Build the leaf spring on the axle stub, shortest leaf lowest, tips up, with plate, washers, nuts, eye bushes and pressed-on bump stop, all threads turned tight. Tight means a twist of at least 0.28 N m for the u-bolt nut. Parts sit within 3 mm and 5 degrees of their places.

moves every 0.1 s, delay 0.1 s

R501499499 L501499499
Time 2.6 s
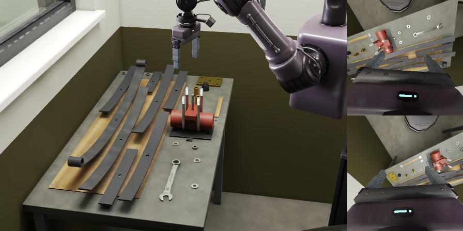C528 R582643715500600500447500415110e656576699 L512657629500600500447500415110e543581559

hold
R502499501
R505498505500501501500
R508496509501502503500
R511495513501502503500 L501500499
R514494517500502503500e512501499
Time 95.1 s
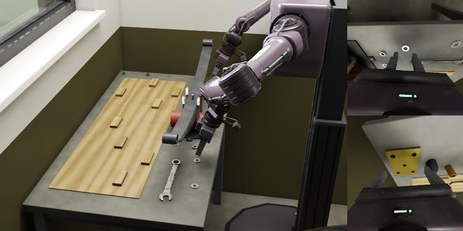C528 R547739790457590510478500402104e635628783 L524739616471595509472500404038e548637541

R491518503
R492516502
R494513501 L501500499
R496509500
R499504499
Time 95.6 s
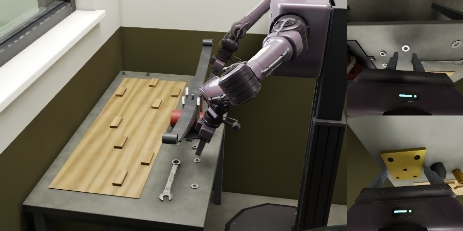C528 R542748792457590509478500402104e624630785 L524740616471595509472500404038e548637541

hold
hold
R500499499500500500460
R500499499500500500460
R500499499500500500460
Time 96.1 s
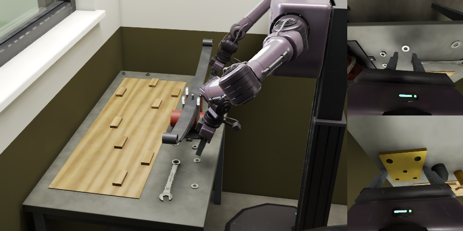C528 R541749792457590509478500402104e622630785 L524740616471595509472500404038e548637541

hold
R501499499500500500460
R501499499500500500490
R501499499500500500490
R501499499500500500490
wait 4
R504489499
R506479498
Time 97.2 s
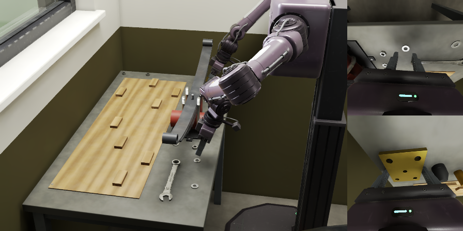C528 R541749792457590509478500402092e622630786 L524740616471595509472500404038e548637541

R503470499500498501500
R498466500500495501500
R480473505501490501500
R460483510501486501500
R449487513500484501500
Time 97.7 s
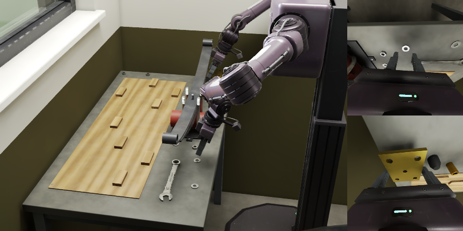C528 R541738792457590506486500401092e630629784 L524739616470595509472500404038e548637541

R449487513500483501500
R452484507501481501500
R456481499501479501500
R462475484501477501500
R470472470501476501500
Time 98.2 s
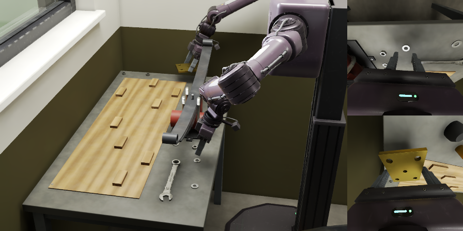C528 R513732797458590490522499402092e606630786 L524739616471595508472500404038e548637541

R480470460500476501500
R491472455500477500500
R495472452500478500500
R496472451500479501500
R496473451500479501500
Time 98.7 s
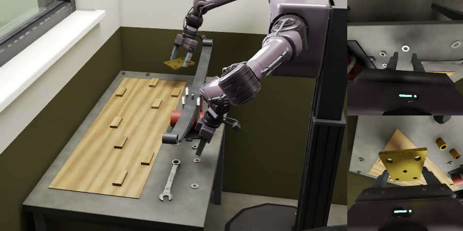C528 R503718776466590473562500422092e597627785 L524740616471595509472500404038e548637541

R496473452500479500500e481488495
R496472452500479500500
R496472452500479500500
R498474452500480500500
R499475452500481501500
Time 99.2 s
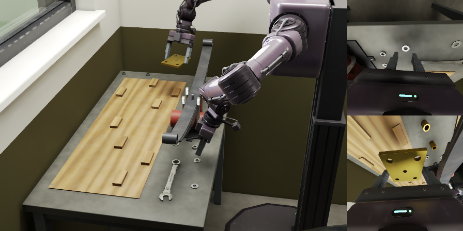C528 R501705749479590462588500453092e588622782 L524740616471595509472500404038e548637541

R501479451500483501500e477489489
R505484450500487500500e479491489
R508488449500491500500e482494490
R511492449499494500500
R514497450499497500500
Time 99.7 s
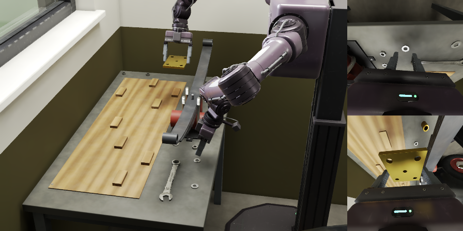C528 R502696722491590458598500479092e578617778 L524740615471595509472500404038e548638541

R516501450
R516501451
R516501451e482501489
R516501450e479502487
R516501450e477501484
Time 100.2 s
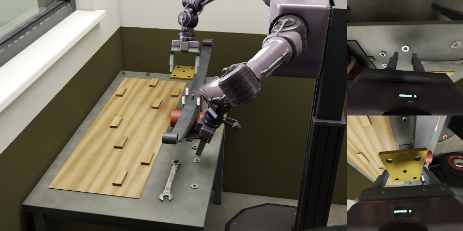C528 R511698695492590457598500482092e571619773 L524740615471595509472500404038e548637541

R516501453
R514501457
R511504469
R508506481
R504503493
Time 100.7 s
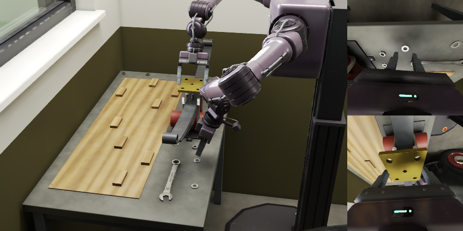C528 R518700671492590457598500482092e559621764 L524740615471595509472500404038e548638541

hold
R501497502
hold
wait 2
R501498502
hold
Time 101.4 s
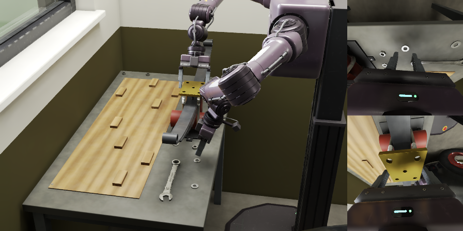C528 R519702669492590457598500482092e558622763 L524740615471595509472500404038e548638541

R502498502
hold
hold
hold
R501498500
R501500500
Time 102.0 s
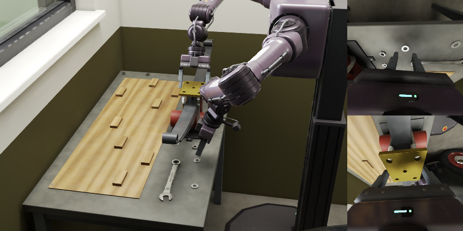C528 R519702669492590457598500482092e558622763 L524740615471595509472500404038e548638541

R500502500
R500503501
R500502501
R501502500
R501502500
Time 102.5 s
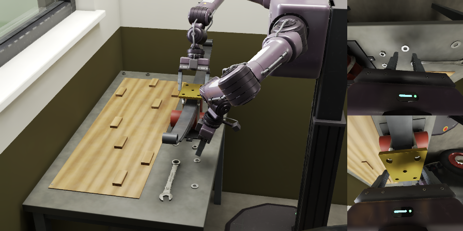C528 R518705669492590457598500482092e558623763 L524740615471595509472500404038e548638541

R502503501
R501503501
R501503501
R501502501
hold
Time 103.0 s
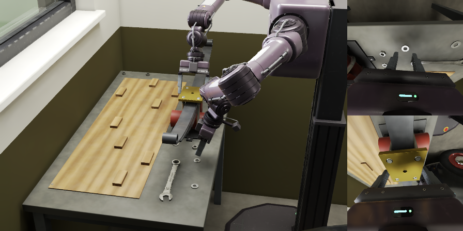C528 R518708669492590457598500482092e557625762 L524740615471595509472500404038e548638541

hold
hold
R502501500 L498508501
R502506500500501500500e498502499 L495516501
R501508501499502500500 L495519501
R501506501 L496518502e491506509
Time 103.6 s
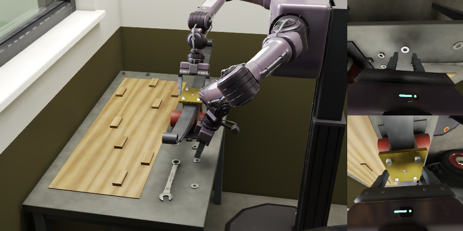C528 R518710669492590457598500481092e557626762 L523743615471595509472500404038e547639542

L497514502500500501500e492504508
L498509501
L500505500
hold
hold
